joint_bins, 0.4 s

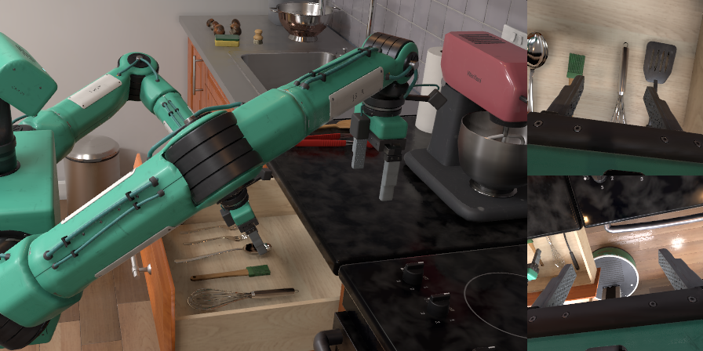R joints 135 18 -124 60 134 -98 33, 671 -173 1138, 0 0 -100, 0 -100 0, 110. L joints 107 48 -119 119 64 -62 79, 590 217 780, 45 0 -89, -1 -100 0, 79. Torso joints 458. Camera 190 -1116 1649, 26 86 -45, 96 -26 6

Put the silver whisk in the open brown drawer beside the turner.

128 128 128 128 128 128 128 255 157 133 145 128 169 107 105 254 128
